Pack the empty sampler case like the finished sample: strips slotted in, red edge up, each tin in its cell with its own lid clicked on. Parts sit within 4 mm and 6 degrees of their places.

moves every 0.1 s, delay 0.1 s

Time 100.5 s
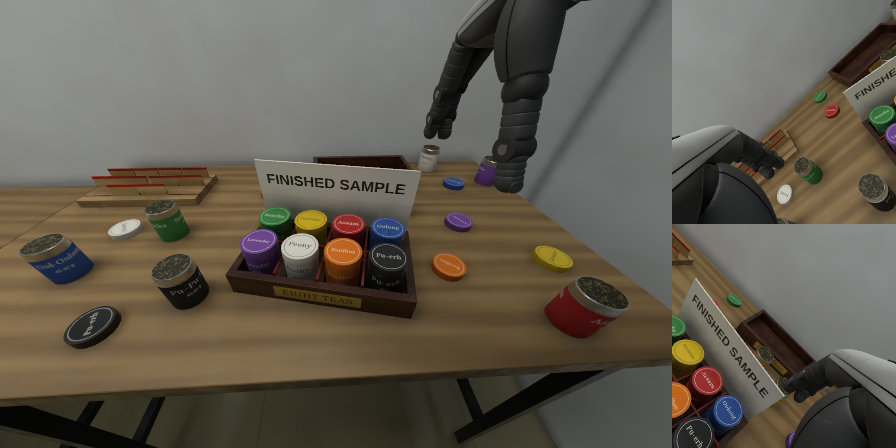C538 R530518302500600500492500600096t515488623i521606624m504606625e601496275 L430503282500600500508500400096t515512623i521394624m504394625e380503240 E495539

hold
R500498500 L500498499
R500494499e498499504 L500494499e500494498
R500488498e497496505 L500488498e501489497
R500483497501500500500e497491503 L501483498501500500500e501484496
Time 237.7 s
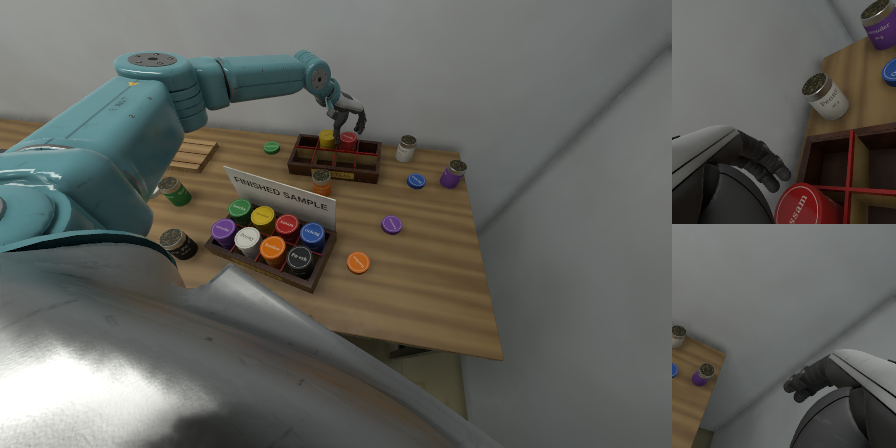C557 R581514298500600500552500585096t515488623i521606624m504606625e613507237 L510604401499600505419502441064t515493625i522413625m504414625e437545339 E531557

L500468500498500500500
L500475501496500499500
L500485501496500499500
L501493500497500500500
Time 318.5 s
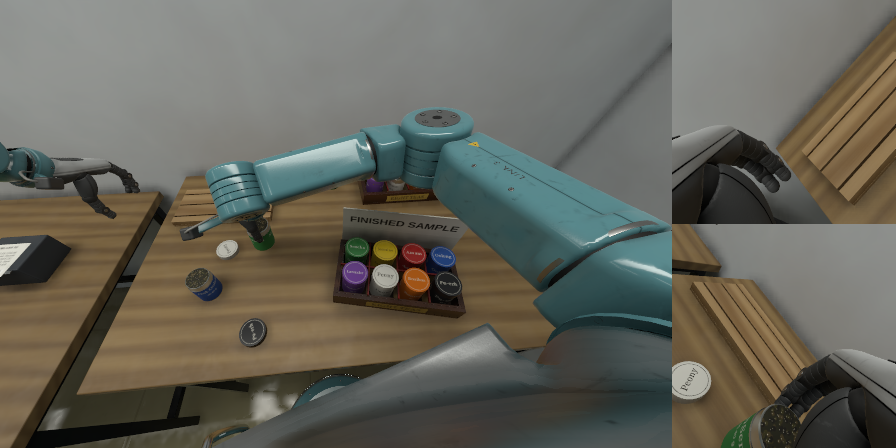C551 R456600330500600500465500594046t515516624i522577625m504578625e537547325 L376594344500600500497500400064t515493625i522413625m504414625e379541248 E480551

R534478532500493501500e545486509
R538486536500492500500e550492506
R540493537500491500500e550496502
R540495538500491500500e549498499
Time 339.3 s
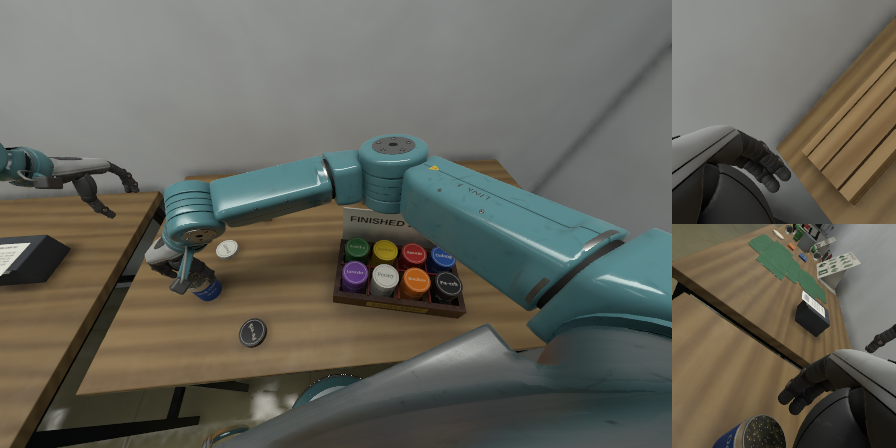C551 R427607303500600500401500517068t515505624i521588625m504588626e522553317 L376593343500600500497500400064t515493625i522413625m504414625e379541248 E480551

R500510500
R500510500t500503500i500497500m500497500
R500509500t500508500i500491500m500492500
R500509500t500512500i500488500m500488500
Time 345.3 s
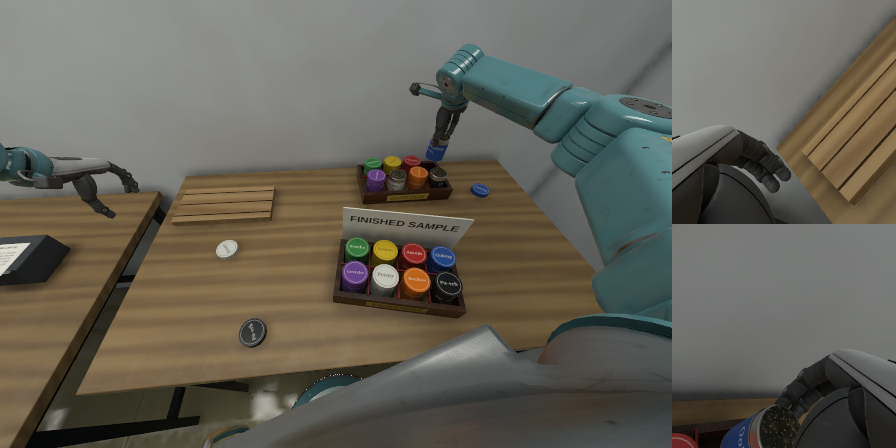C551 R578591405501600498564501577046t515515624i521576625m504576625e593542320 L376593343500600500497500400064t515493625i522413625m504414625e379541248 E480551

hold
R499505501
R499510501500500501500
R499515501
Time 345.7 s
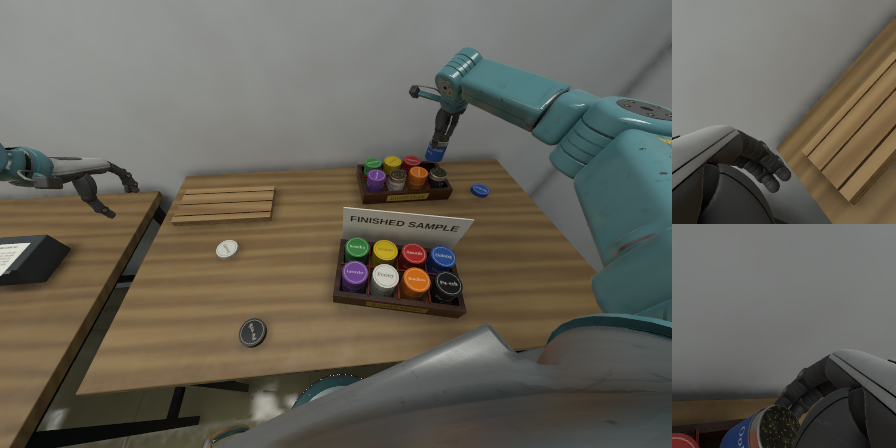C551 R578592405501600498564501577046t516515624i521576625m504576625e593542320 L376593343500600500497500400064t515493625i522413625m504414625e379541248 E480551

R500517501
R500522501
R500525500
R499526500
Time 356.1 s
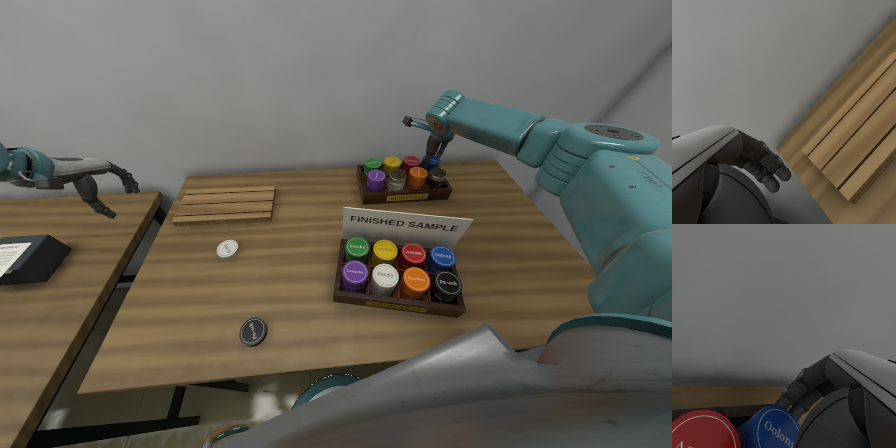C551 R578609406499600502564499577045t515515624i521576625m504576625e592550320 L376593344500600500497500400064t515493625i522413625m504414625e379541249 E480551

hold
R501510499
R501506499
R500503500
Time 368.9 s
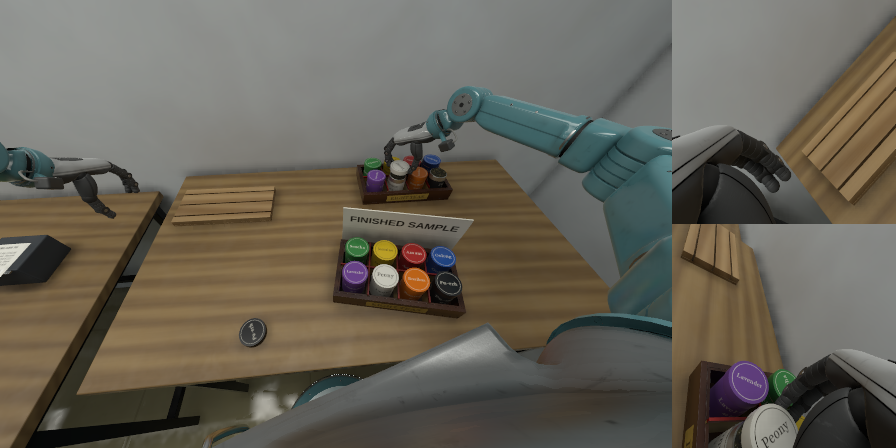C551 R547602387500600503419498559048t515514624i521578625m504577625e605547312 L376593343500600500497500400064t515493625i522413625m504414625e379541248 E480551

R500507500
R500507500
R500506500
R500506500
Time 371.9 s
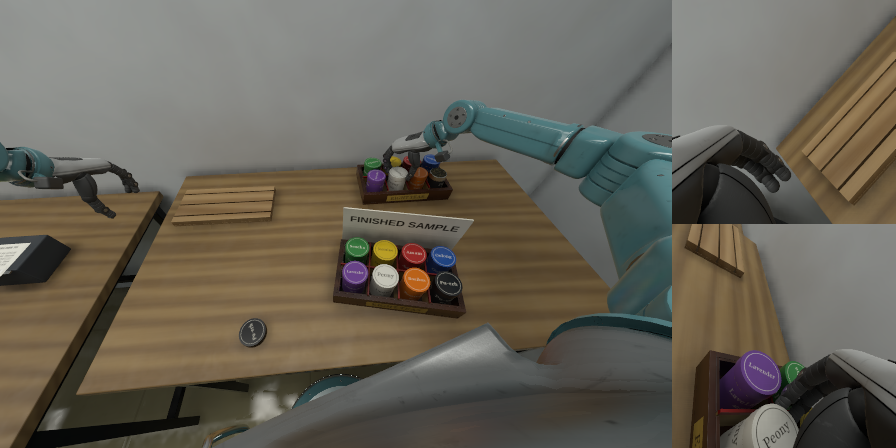C551 R548607387500600504419498559046t515515624i521576625m504576625e604549312 L376593343500600500497500400064t515493625i522413625m504414625e379541248 E480551

hold
R499501500
R498503500501499500500
R498504500
R499504499501500501500t502528494i499482497m500491498
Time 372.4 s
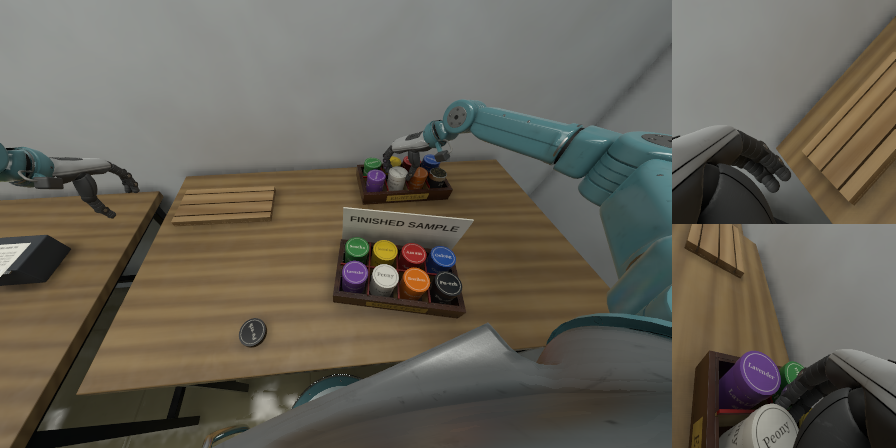C551 R547608387500600504419498558046t515515624i521576625m504576625e604549312 L376593343500600500497500400064t515493625i522413625m504414625e379541248 E480551

R500504500t500510499i500494499m500497499
R500504500t500499500i500501500m500501500
Rt500499500
Rt500499500i500502500m500502500
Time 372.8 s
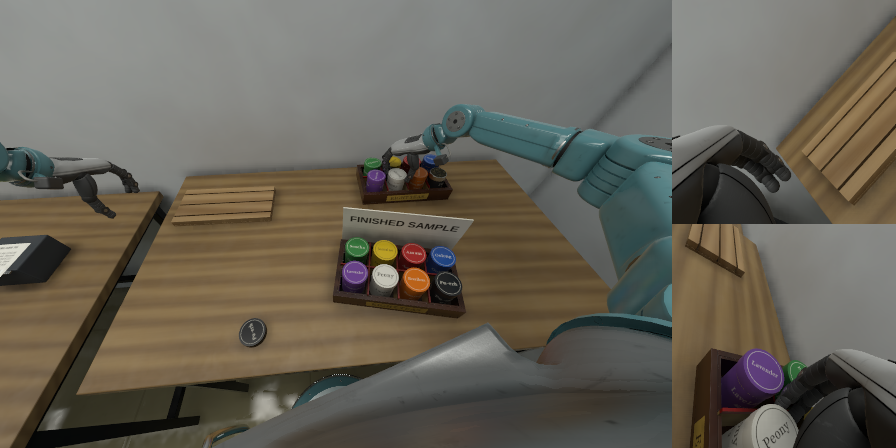C551 R547609387499600505419496558048t515513624i521577625m503577625e604550312 L376593343500600500497500400064t515493625i522413625m504414625e379541248 E480551

Rt501499500i500502500m500502500
Rt501495500i500505500m500506500
Rt500492500i500508500m500508500
Rt500495500i500506500
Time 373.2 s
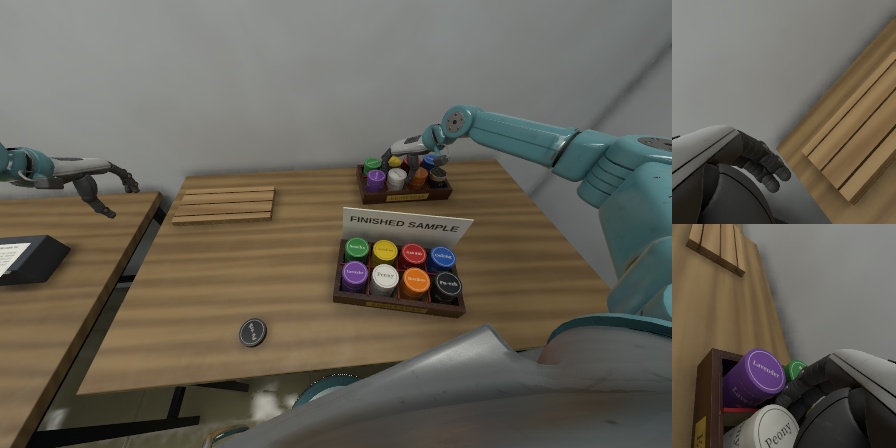C551 R547610387499600505419497558054t516511624i521580625m503580625e604550312 L376593343500600500497500400064t515493625i522413625m504414625e379541248 E480551

Rt500499500
Rt500501500m501501500
hold
R500494500t500501500
R500483500
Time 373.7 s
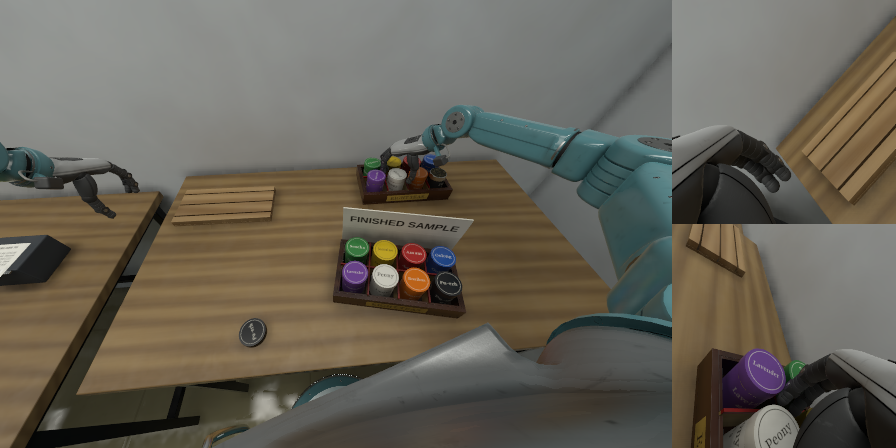C551 R547609387499600505419497558064t515507624i521586625m504586625e604550312 L376593343500600500497500400064t515493625i522413625m504414625e379541248 E480551

R499468499
R498455497
R490455488500497500500t500498500i500503500m500503500
R478467474500491500500
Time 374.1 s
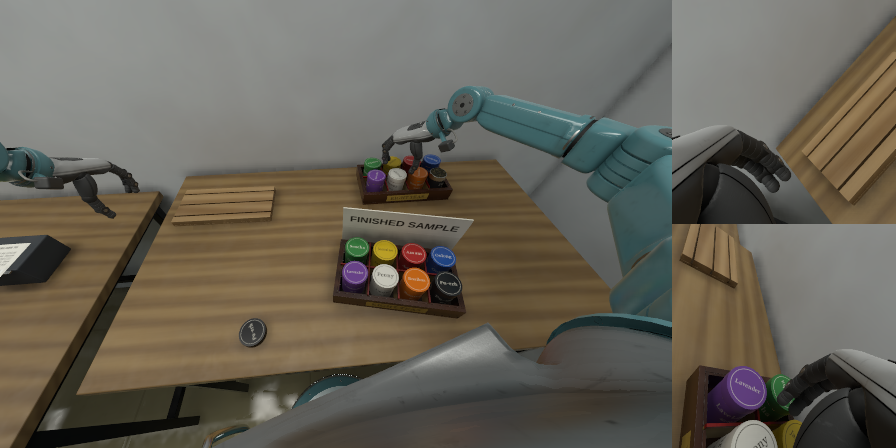C551 R546595386499600505419496558064t515507624i521586625m504586625e606545311 L376593343500600500497500400064t515493625i522413625m504414625e379541248 E480551

R469481463500486499500m500502500
R465489458499485499500e502494499
R464492457499485500500e499495501
R463494457499485500500e497497503
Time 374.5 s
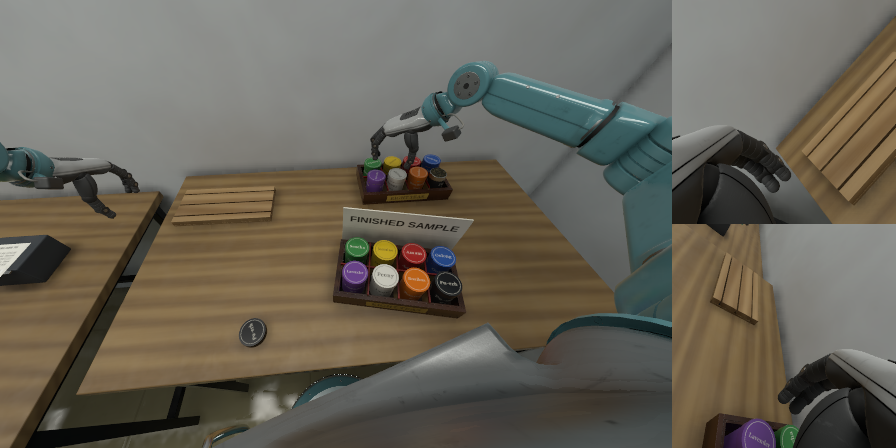C551 R535587373499600505410497544068t515505624i521589625m504589625e608543310 L376593343500600500497500400064t515493625i522413625m504414625e379541248 E480551

R463494456499485500500
R463494456498486500500
R464493457498486500500
R464493457499485499500
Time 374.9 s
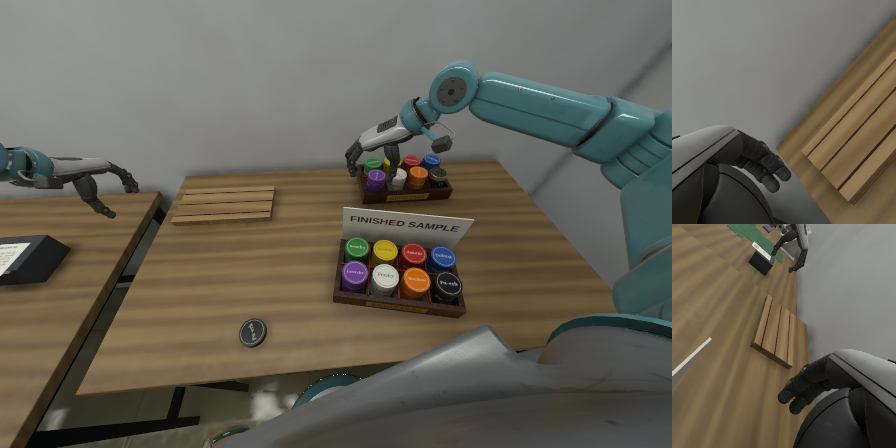C551 R518584352499600504403498522068t515505624i521589625m504589625e604542313 L376593343500600500497500400064t515493625i522413625m504414625e379541248 E480551

R463493457499485500500
R463493457499485500500e479496514
R464494457499486500500
R464493457499486500500
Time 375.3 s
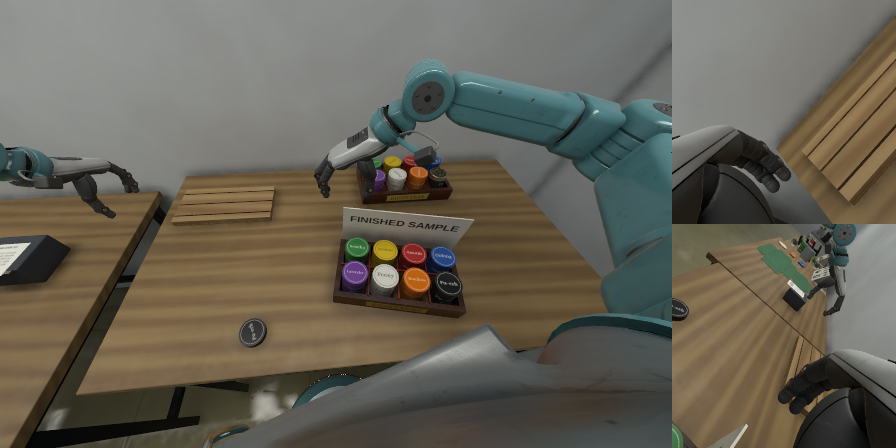C551 R503581334499600503400499501068t515505624i521589625m504589625e595541319 L376593343500600500497500400064t515493625i522413625m504414625e379541248 E480551

R463494457499485500500
R463493457499485500500
R464493457499486499500e459494515
R464493457499486500500e457493513
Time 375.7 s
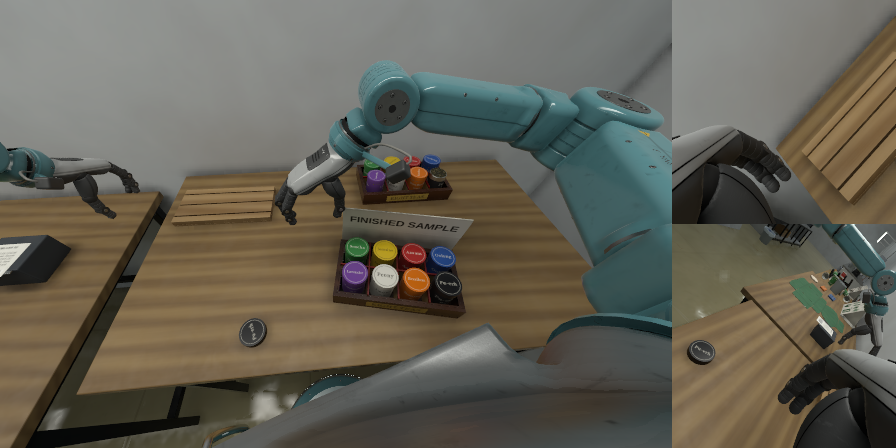C551 R489579318499600502402499482068t515505624i521589625m504589625e584541324 L376594344500600500497500400064t515493625i522413625m504414625e379541248 E480551

R464494457499485500500
R463493456499485500500
R463493456499485500500
R464494457499485500500
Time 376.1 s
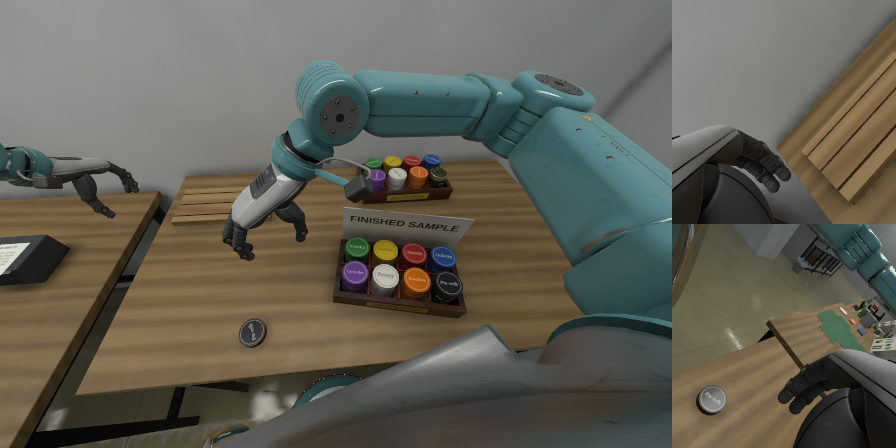C551 R472575297500600501409500460068t515505624i521589625m504589625e559537329 L376593343500600500497500400064t515493625i522413625m504414625e379541248 E480551

R467503461500487500500
R471516466500489500500e459506494
R480530476499492500500e474514495
R490540488
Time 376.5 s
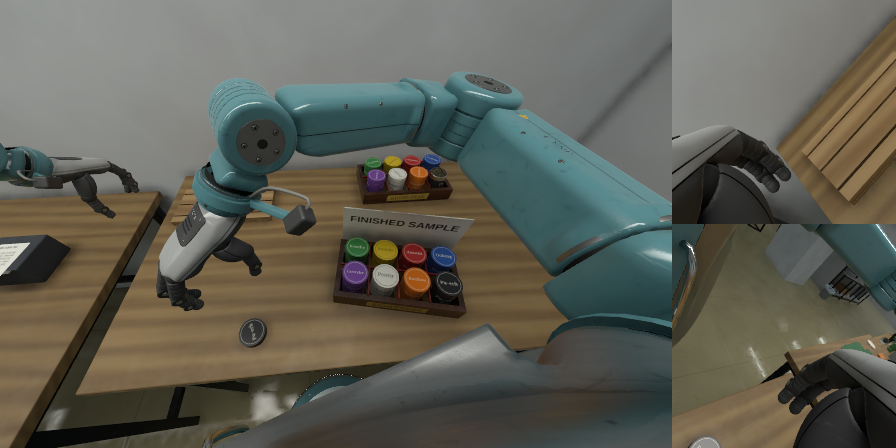C551 R459579282501600500417501444068t515505624i521589625m504589625e541540327 L376593344500600500497500400064t515493625i522413625m504414625e379541248 E480551

R497547497500499501500
R500548500
R501547500
R501547500
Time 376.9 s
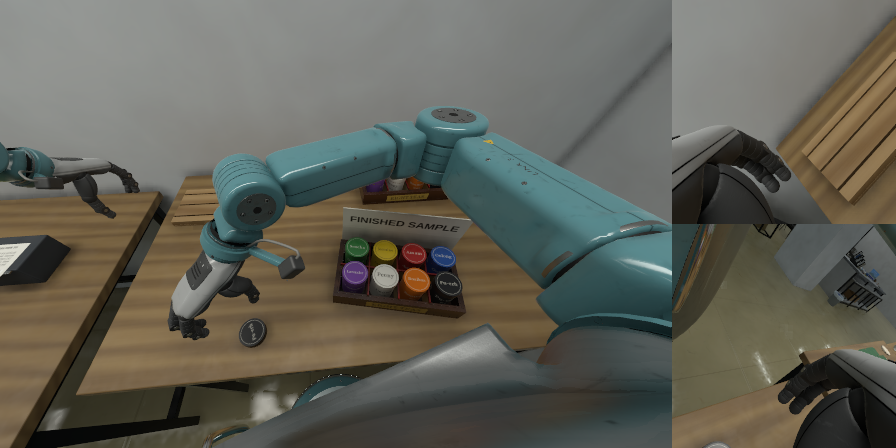C551 R458596280500600500419500442068t515505624i521589625m504589625e541549326 L376593343500600500497500400064t515493625i522413625m504414625e379541248 E480551

R500542500
R500534500e501516496
R500521500
R500509500
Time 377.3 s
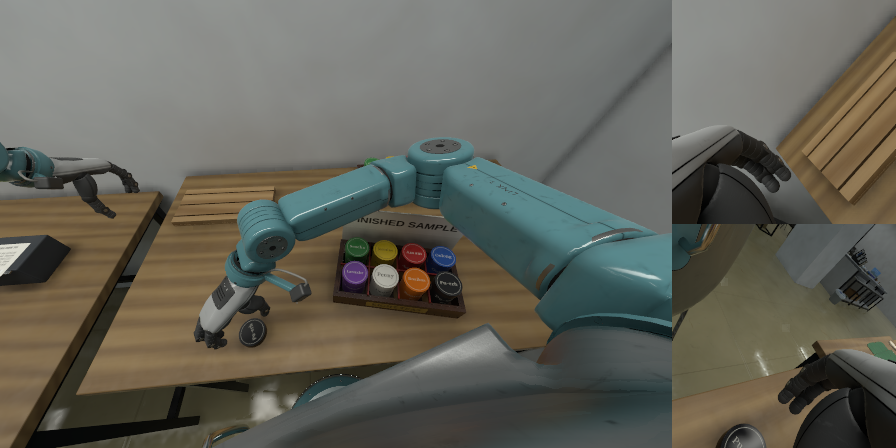C551 R458614280500600500419500442068t515505624i521589625m504589625e542559324 L376593343500600500497500400064t515493625i522413625m504414625e379541248 E480551

hold
R500500500
hold
R500501500
R500504500
R500507500
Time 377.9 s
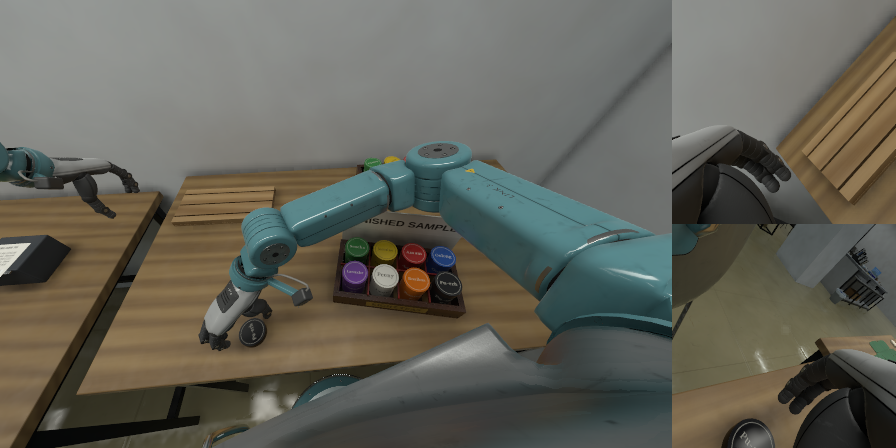C551 R458616280500600500419500442068t515505624i521589625m504589625e542560324 L376593343500600500497500400064t515493625i522413625m504414625e379541248 E480551

R500509500
R500509500
R500510500
R500510499
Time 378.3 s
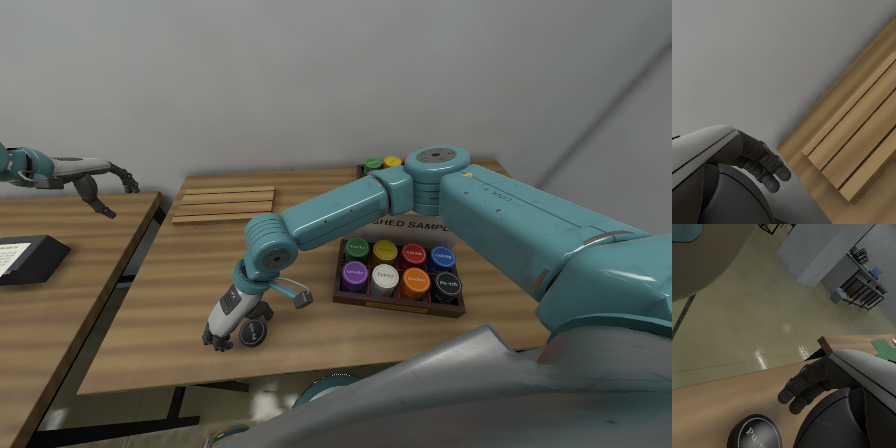C551 R458619280500600500418500442068t515505624i521589625m504589625e542562323 L376593343500600500497500400064t515493625i522413625m504414625e379541248 E480551

R500510500
R500509500t500503500i500496500m500497500
R500509500t500509500i500491500m500492500
R500509500t500502500i500499500m500499500
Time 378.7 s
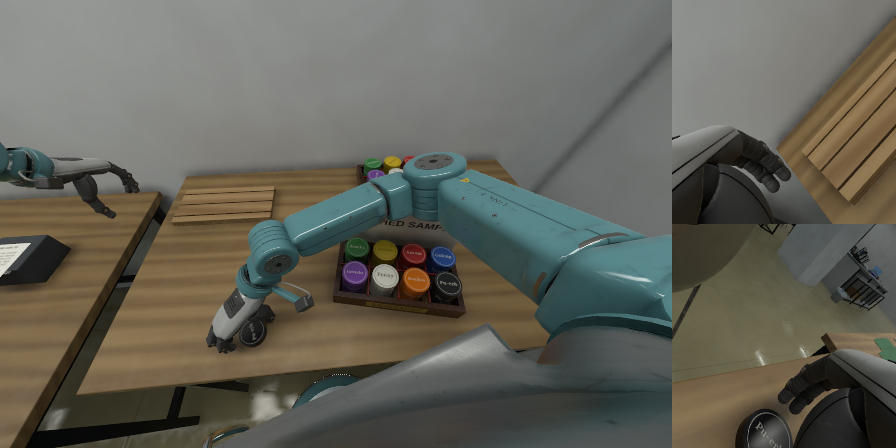C551 R458623280500600500419500442067t515506624i521588625m504588625e542564322 L376593343500600500497500400064t515493625i522413625m504414625e379541248 E480551

Rt500506500i500497500m500498500
R500502500t500501500i500497500m500498500
Rt500504500i500495500m500495500
Rt500504500i500495500m500495500
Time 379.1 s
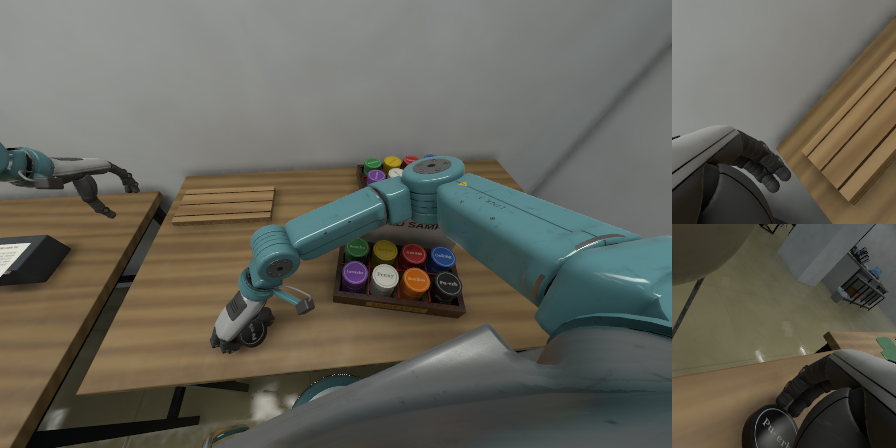C551 R458625280500600500419500442056t515512624i521582625m504584625e542565322 L376593343500600500497500400064t515493625i522413625m504414625e379541248 E480551

Ri500496500m500495500
R500499500t500503500m500499500
R500494500t500510499i499494499m500499499
R500488500t501517498i499490499m500497499
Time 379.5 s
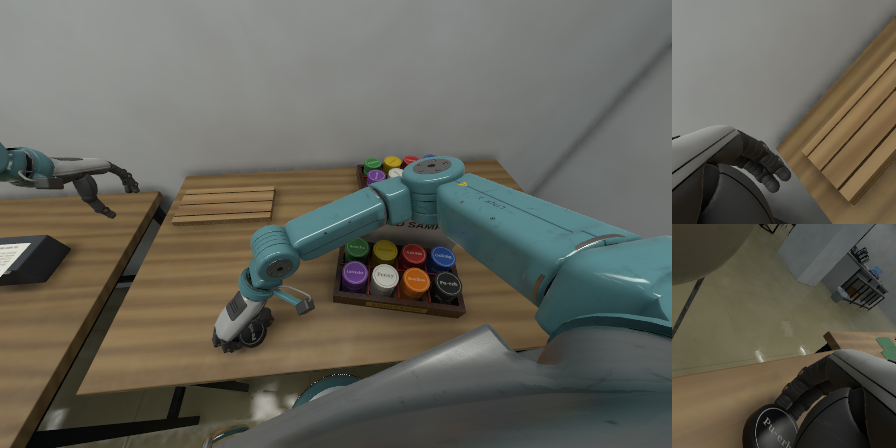C551 R458625280500600500419500442050t515514624i521579625m504579625e542565322 L376593343500600500497500400064t515493625i522413625m504414625e379541248 E480551

R500485500m500496499
R500486500t501517497i500487498m500494499
R500487500t501516497i500487498
R500488500t501514498i500488499
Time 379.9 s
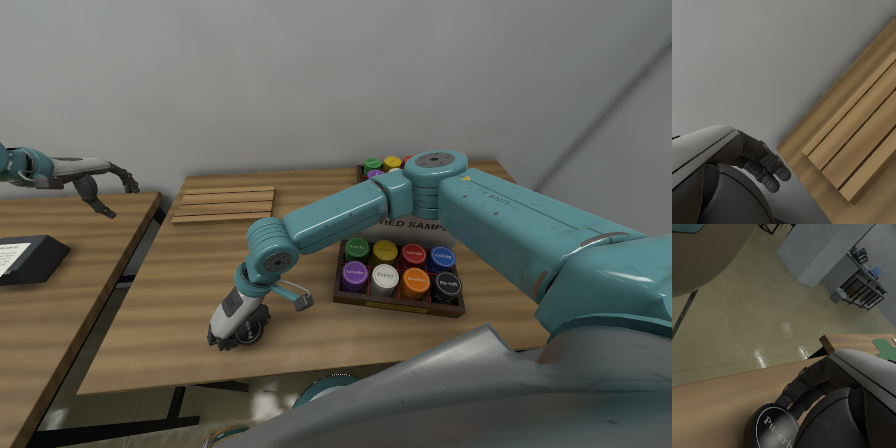C551 R458620280500600500418500442047t515516624i521578625m504579625e542562323 L376593343500600500497500400064t515493625i522413625m504414625e379541248 E480551

R500492500t501513498i499490499m500495500
Rm500496500
Rt501512499i499491499
R500500500t501511499i500492499m500497499
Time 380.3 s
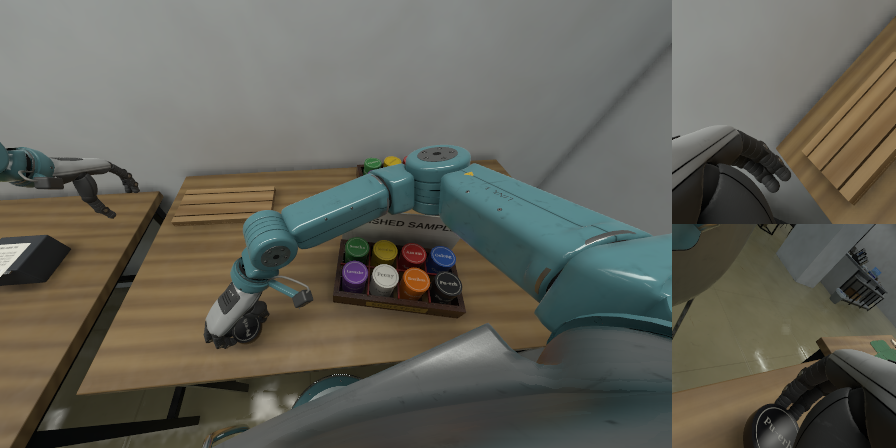C551 R458617280500600500419500442048t515516624i521578626m504578625e542561323 L376593343500600500497500400064t515493625i522413625m504414625e379541248 E480551

Rt501510499
R500493500t501509499i500493499
R500482500m500498500
R500468500e497479505
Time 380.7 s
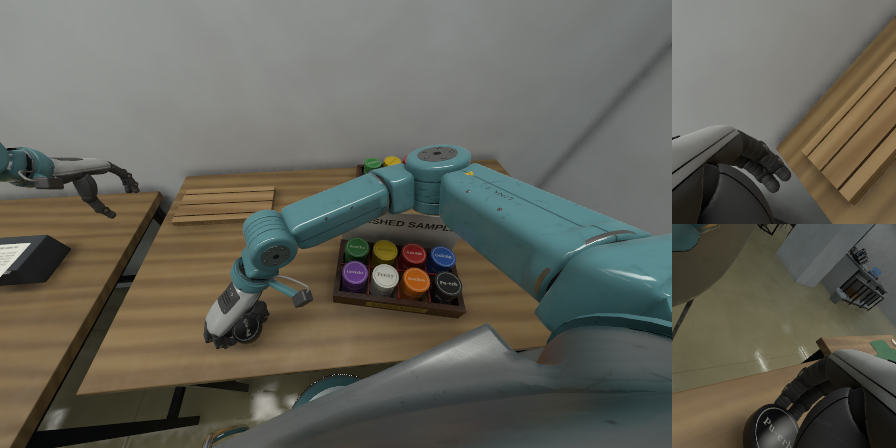C551 R458616280500600500419500442048t515515624i521578625m504578625e542560323 L376593343500600500497500400064t515493625i522413625m504414625e379541248 E480551

R499454500e497471506
R499446500e497468506
R500443499e497468504
R503444502e499469503
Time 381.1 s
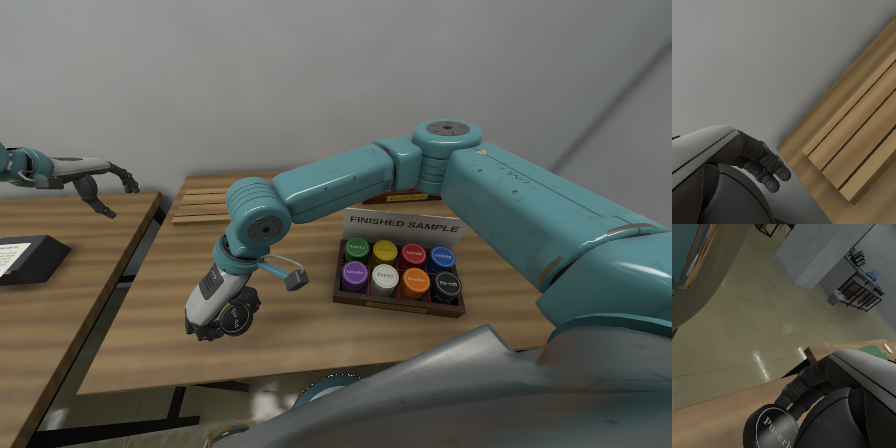C551 R458598280500600500418500442048t515515624i521578625m504579625e541550326 L376593344500600500497500400064t515493625i522413625m504414625e379541248 E480551

R506445506e505470503
R511454511499504500500
R516468515500510500500
R520483518500516499500
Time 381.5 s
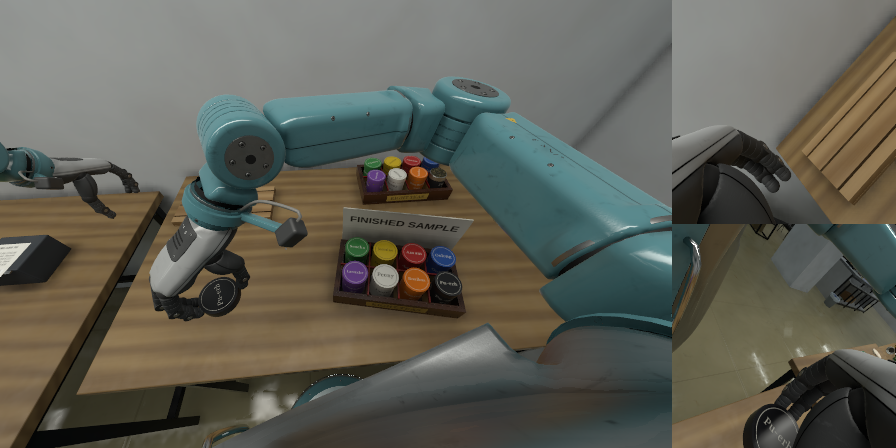C551 R460576282500600500417500444048t515515624i521578625m504579625e544538327 L376593344500600500497500400064t515493625i522413625m504414625e379541248 E480551

R522492520500519499500
R524498522500520500500
R527502524500520500500
R529504525500520500500
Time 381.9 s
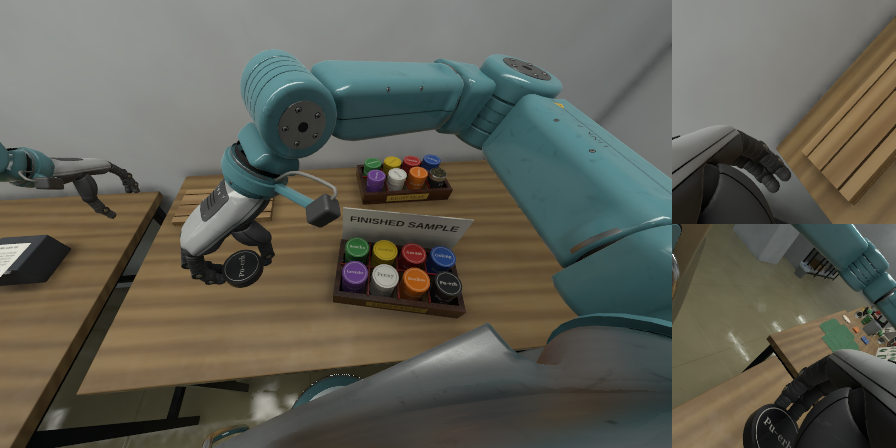C551 R469572290500600500406500466048t515515624i521578625m504579625e557534329 L376593344500600500497500400064t515493625i522413625m504414625e379541248 E480551

R529505526500520500500
R529506526500519500500e538498493
R529506526500519499500
R530505527500520499500
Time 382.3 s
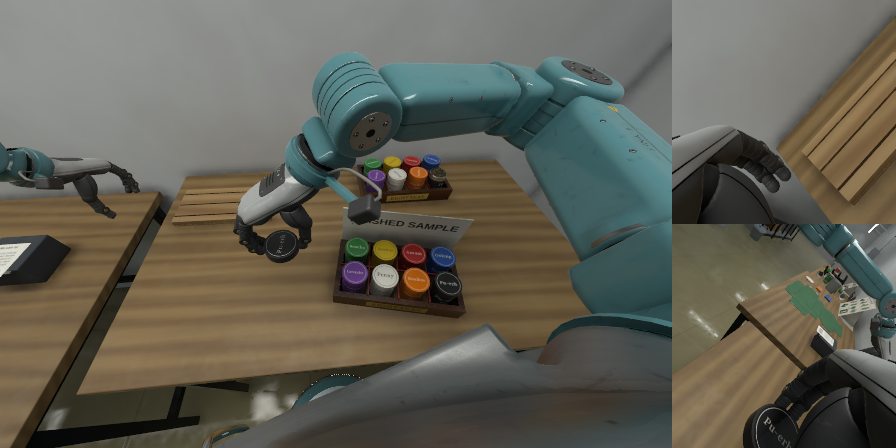C551 R481574301500600500400500495048t515515624i521578625m504579625e574534327 L376593343500600500497500400064t515493625i522413625m504414625e379541248 E480551

R529505527500520500500
R529505526500520500500
R529505526500520500500
R529505526500520499500
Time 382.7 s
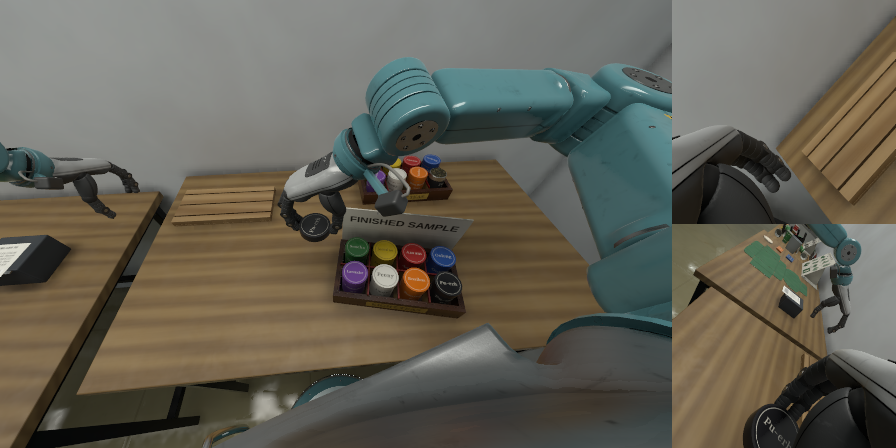C551 R495576314500600500404500527048t515515624i521578625m504579625e592535321 L376593343500600500497500400064t515493625i522413625m504414625e379541248 E480551

R530505526500520499500
R529505526500520500500
R529505527501520500500
R523504521501515499500
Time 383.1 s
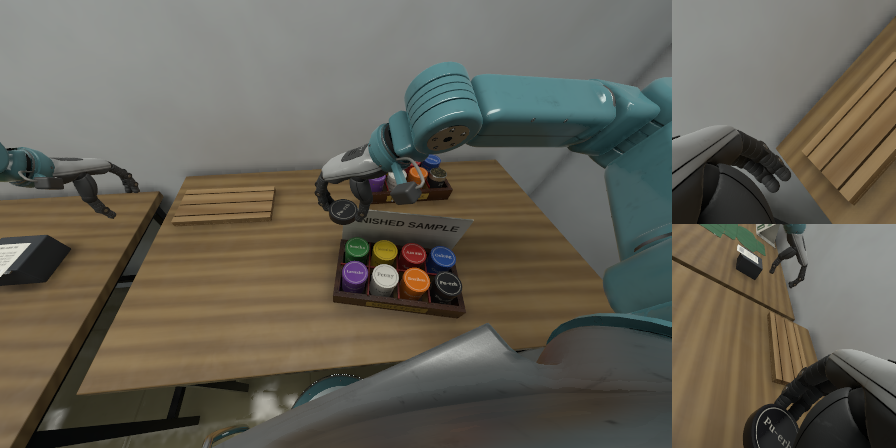C551 R506578323500600499414500551048t515515624i521578625m504579625e600537316 L376593343500600500497500400064t515493625i522413625m504414625e379541248 E480551

R512502510500508499500
hold
hold
hold
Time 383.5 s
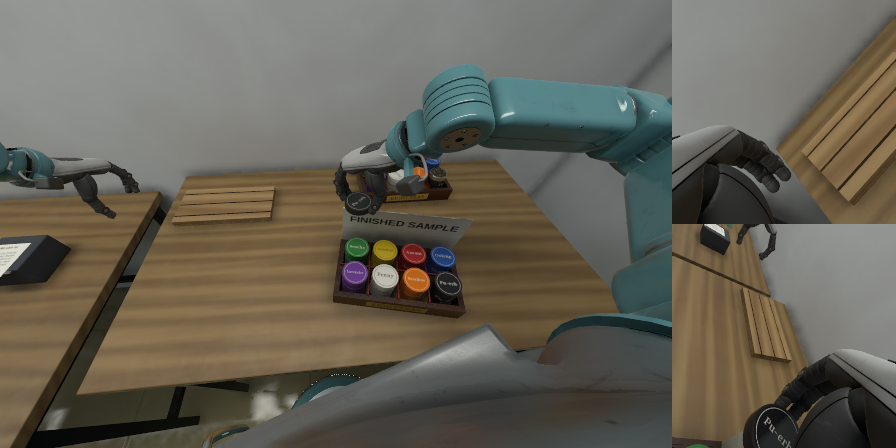C551 R512579329500600500422500562048t515515624i521578625m504579625e604537313 L376593343500600500497500400064t515493625i522413625m504414625e379541248 E480551

R511502511500508500500
R523504521500516500500
R530506526501520500500
R530506526501520500500e514499487
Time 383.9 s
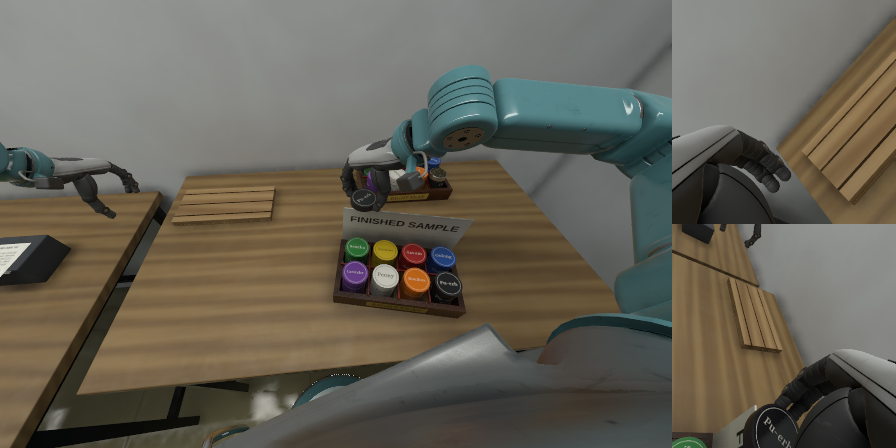C551 R517580333500600500429501571048t515515624i521578625m504579625e607538311 L376593343500600500497500400064t515493625i522413625m504414625e379541248 E480551

R529505526500520500500
R529505527500520500500
R530505527500520500500
R530505526501520500500
